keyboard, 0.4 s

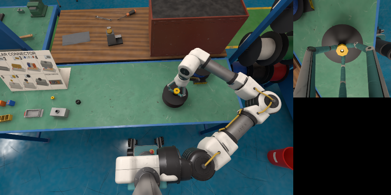R 192 852 372, 0 100 1, -60 1 -80, 33, tips 0 -23 198, 23 8 199, -16 15 198. Base. Camera 985, 0 93 36, 100 0 0

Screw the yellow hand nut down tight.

> e13 x15 index -3 5 0 middle -6 -8 1
